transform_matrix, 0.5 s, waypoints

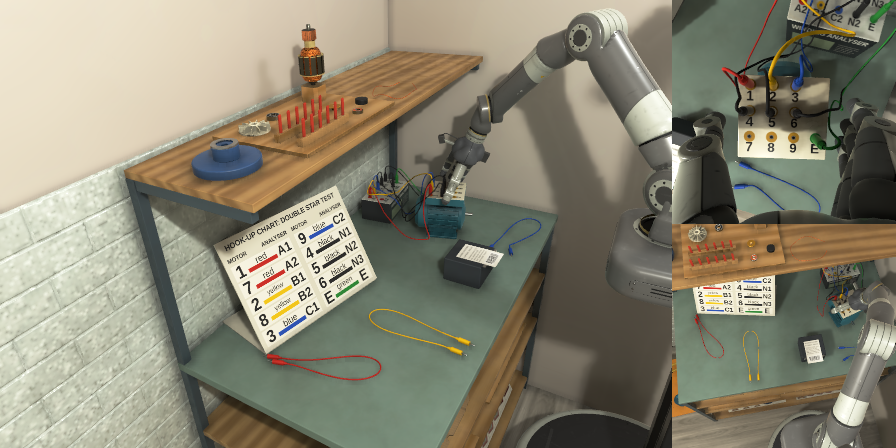R 661 -275 165, 36 10 -93, 25 -97 0, 152, tips 0 -93 176, 30 91 178, 0 91 178, -30 90 178. Base. Camera 160 1200 910, 47 -73 -49, -86 -51 -6
matrix: 0.900 0.249 0.358 0.661 0.230 -0.968 0.097 -0.275 0.371 -0.005 -0.929 0.165; gripper: 0.152; thumb: 0.000 -0.093 0.176; index: 0.030 0.091 0.178; middle: 0.000 0.091 0.178; ring: -0.030 0.090 0.178
base: 0.000 0.000 0.000

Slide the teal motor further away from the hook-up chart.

matrix: 0.898 0.247 0.364 0.669 0.229 -0.969 0.092 -0.273 0.376 0.001 -0.927 0.145; thumb: 0.000 -0.092 0.175; middle: 0.000 0.090 0.178
